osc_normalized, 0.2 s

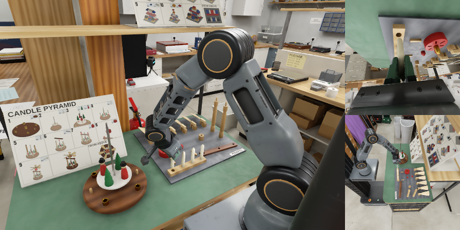R 447 81 111, 16 -47 -87, 95 31 1, 13. Base. Camera -103 389 622, 78 -42 -47, -47 -88 2

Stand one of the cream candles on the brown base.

[0.021, 0.152, 0.257, 0.000, 0.000, 0.000, 0.83, 0.000, 0.000, 0.000]
